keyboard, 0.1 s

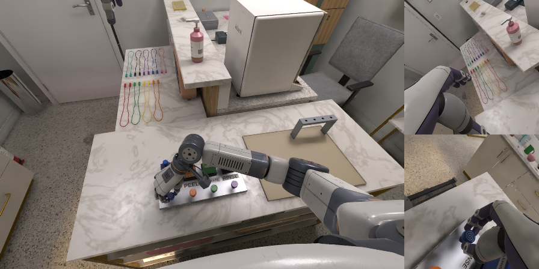R -111 628 234, 0 100 0, -85 0 -52, 17, tips 15 31 124, 24 63 125, 5 63 125, -10 43 56, -22 42 51. L -195 128 465, 0 100 0, 20 0 -98, 96, tips 15 12 123, 21 -106 124, 4 -106 125, -13 -107 122, -28 -104 102. Base. Camera 688, 0 77 63, 100 0 0

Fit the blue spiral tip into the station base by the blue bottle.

R> f3 w1 x15 index 0 -1 -1
